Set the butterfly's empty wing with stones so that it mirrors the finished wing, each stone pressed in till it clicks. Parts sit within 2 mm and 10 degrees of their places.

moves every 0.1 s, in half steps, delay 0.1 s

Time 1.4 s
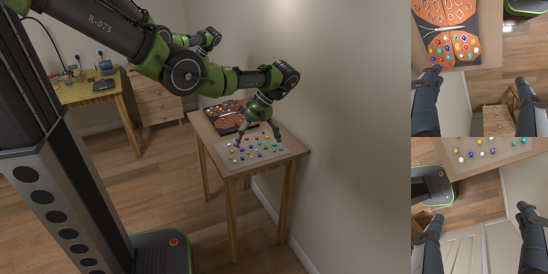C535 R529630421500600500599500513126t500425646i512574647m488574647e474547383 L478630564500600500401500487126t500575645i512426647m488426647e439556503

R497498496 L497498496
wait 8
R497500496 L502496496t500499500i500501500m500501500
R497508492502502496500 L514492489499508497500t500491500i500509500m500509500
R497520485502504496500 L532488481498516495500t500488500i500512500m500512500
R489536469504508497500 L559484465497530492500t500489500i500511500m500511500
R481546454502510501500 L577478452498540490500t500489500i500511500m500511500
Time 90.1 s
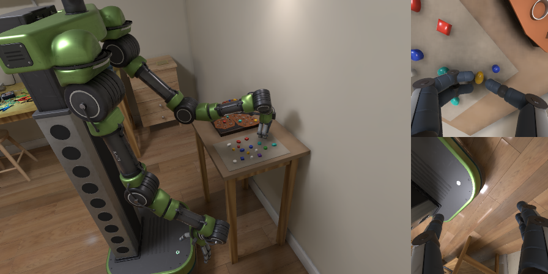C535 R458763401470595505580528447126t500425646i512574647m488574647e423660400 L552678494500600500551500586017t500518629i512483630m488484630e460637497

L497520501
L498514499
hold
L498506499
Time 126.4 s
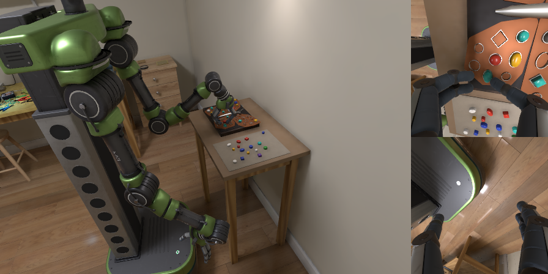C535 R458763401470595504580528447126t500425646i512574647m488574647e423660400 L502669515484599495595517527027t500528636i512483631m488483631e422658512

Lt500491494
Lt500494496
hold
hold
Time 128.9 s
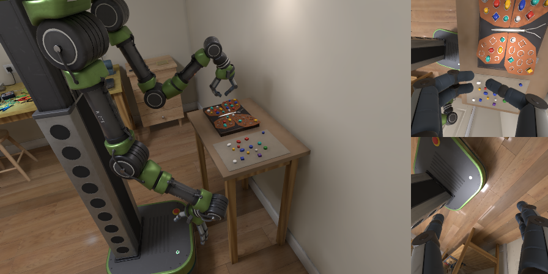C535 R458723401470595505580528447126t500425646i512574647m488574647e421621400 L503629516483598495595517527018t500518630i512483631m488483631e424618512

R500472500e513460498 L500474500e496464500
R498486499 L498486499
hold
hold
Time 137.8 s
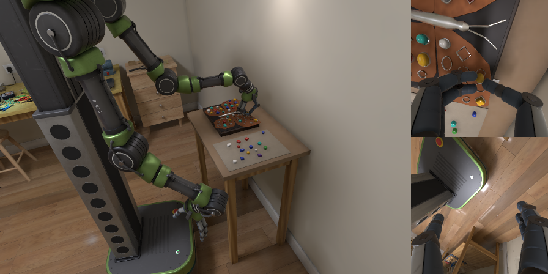C535 R458719401470595504580528447126t500425646i512574647m488574647e423616400 L537671534494600497590507543007t500513629i512488631m488489630e439608517

L498514499
L498512499
L498510499
hold
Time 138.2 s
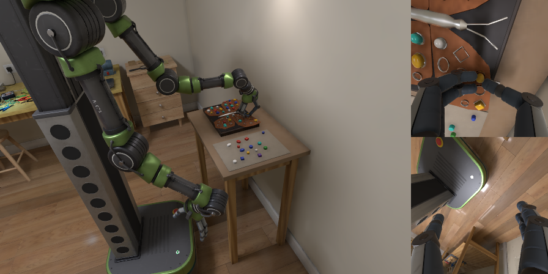C535 R458719401470595504580528447126t500425646i512574647m488574647e423616400 L537673534494600498590507543007t500513629i512488631m488489630e440607517

L498504499
Li500501500
Lt500501500i500499500m500499500
Lt500503500i500498500m500497500
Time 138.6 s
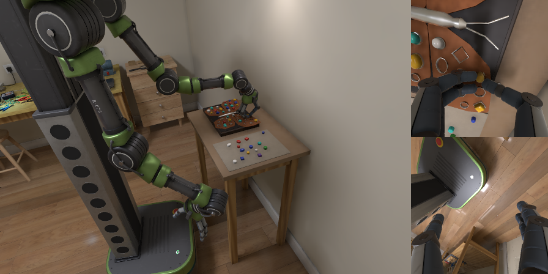C535 R458719401470595504580528447126t500425646i512574647m488574647e423616400 L537674534494600498590507543007t500512629i512488631m488489630e440607517

Lt500503500i500497500
hold
hold
L497498501m500499500
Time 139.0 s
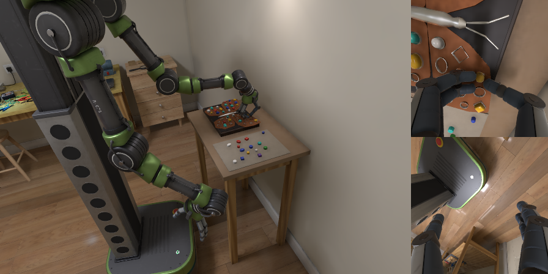C535 R458719401470595504580528447126t500425646i512574647m488574647e423616400 L537674534494600498590507543012t500515629i512486630m488487630e440607517

Lm500498500
hold
Lm500499500
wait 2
L500486500498500504500
L497474501497500505500
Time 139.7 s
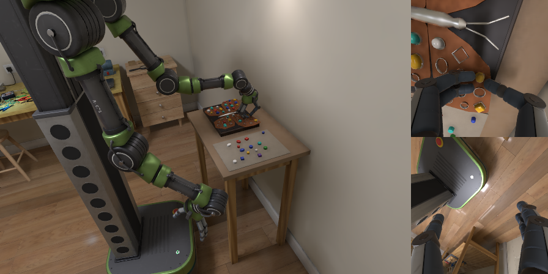C535 R458719401470595504580528447126t500425646i512574647m488574647e423616400 L537674534493600498590507543013t500515629i512485630m488485630e440607517

L487466500494500511500
L474472498494500512500t500501501
L471482496494500512500
L474494498494500511500
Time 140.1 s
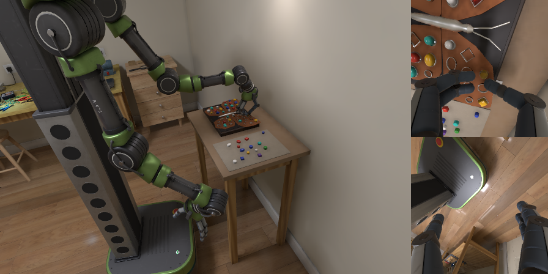C535 R458719401470595504580528447126t500425646i512574647m488574647e423616400 L534670534487599494589514543014t500516630i512485630m488485630e440607517

L483506498
L491516500
L497524501
L501524503
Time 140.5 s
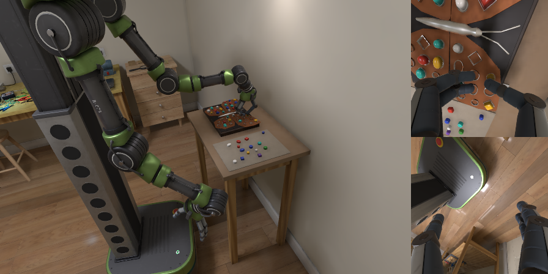C535 R458719401470595504580528447126t500425646i512574647m488574647e423616400 L532671534484598493589517542014t500516629i512485630m488485630e440607517

L501528503
L501530503
L499528502t500506504
Lt500508506
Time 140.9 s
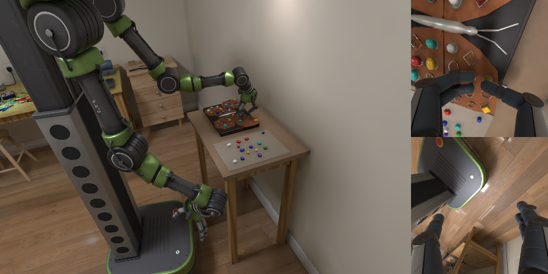C535 R458719401470595505580528447126t500425646i512574647m488574647e423616400 L534673534485599493589516543008t500510624i512485630m488485630e441606518

Lt500510508
L493518501t500513510
L488498498t500514511
L486478497t500518511i500498500m500498500
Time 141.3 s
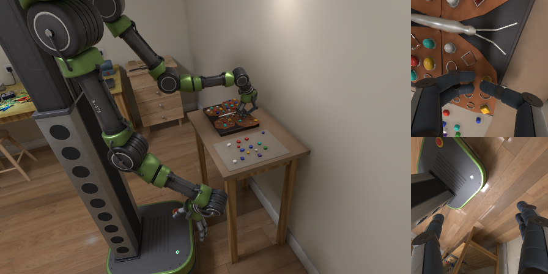C535 R458719401470595505580528447126t500425646i512574647m488574647e423616400 L534673534485599493589516543008t500510625i512485630m488485630e441606518

L495470502t500519511
L508472511t500517508
L517480515t500514505
L515490515t500499498
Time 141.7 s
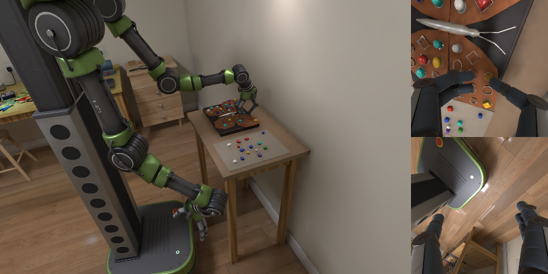C535 R458719401470595504580528447126t500425646i512574647m488574647e423616400 L534669535484598493589517543029t500529635i512483631m488483631e442606518

Lt500491495
Lt500490495
L500496500t500493497
hold
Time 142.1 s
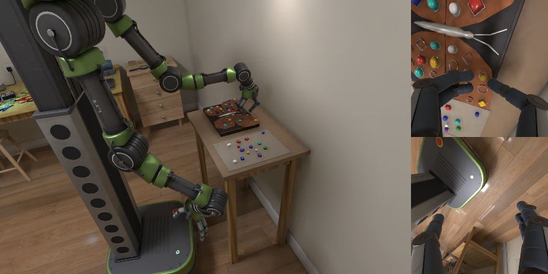C535 R458719401470595504580528447126t500425646i512574647m488574647e423616400 L535669536484598493589517543020t500520631i512483631m488483631e443606519

hold
hold
L508498477502504496500t500499499
L518500453503508495500t500496498i500502499m500502499
L534500416503514490500t500498500i500502500m500502500
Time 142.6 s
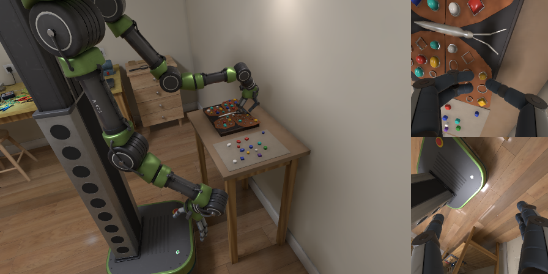C535 R458719401470595504580528447126t500425646i512574647m488574647e423616400 L536668535485599493589517542017t500518630i512483631m488483631e443605518

L547500392505516487500t500496498i500503499m500503499
L555504373506518485500t500500501i500500501m500500501
L556514371506520485500i500500501
L548526385504518484500t500502501
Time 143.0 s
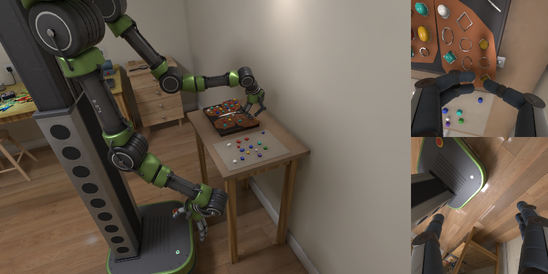C535 R458719401470595504580528447126t500425646i512574647m488574647e423616400 L543669520490599497593510535012t500514628i512485630m488485630e446604513

L540534406503516486500
L525536434502514488500
L516528456
L507518479501506494500
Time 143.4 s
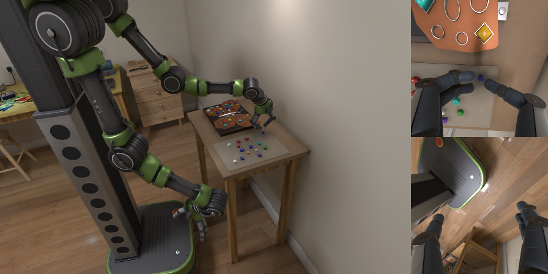C535 R458719401470595504580528447126t500425646i512574647m488574647e423616400 L551674503498600500597502526014t500516630i512485631m488485631e450602507

L503508490
L499504497
hold
hold
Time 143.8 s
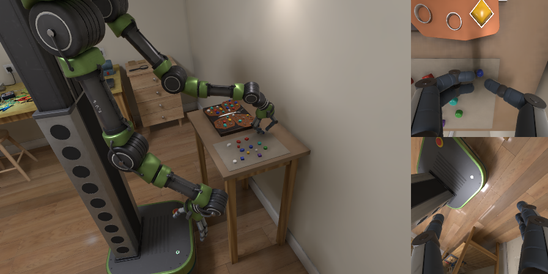C535 R458719401470595505580528447126t500425646i512574647m488574647e423616400 L552676500500600500597500523015t500516630i512485631m488485631e451601505

hold
hold
L498506504
L498514504497500501500
L498520504
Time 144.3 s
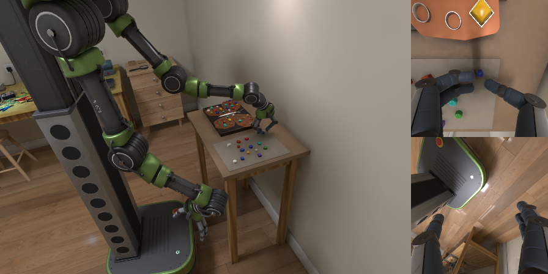C535 R458719401470595505580528447126t500425646i512574647m488574647e423616400 L552677500500600500597500523015t500516630i512485631m488485631e451601505

L497522501
L497518501
L497514501
hold
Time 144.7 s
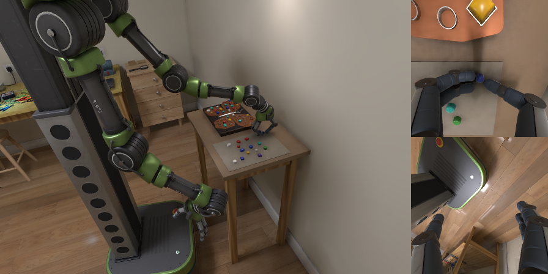C535 R458719401470595505580528447126t500425646i512574647m488574647e423616400 L552681500500600499597500523015t500516629i512485631m488485631e452600506

hold
L497504501
Lt500497501i500505500m500505500
Lt500496501
Lt500496501m500505500
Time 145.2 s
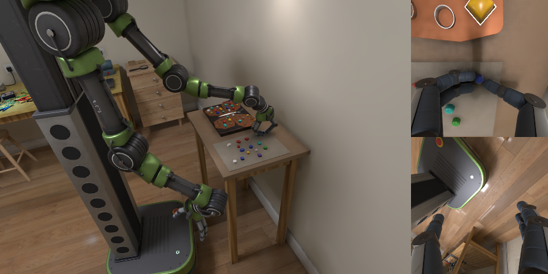C535 R458719401470595505580528447126t500425646i512574647m488574647e423616400 L552681500500600499597500523012t500515629i512486631m488485631e452600506

Lt500499500i500501499m500501499
hold
Lt500499499i500503498m500501499
Li500503499
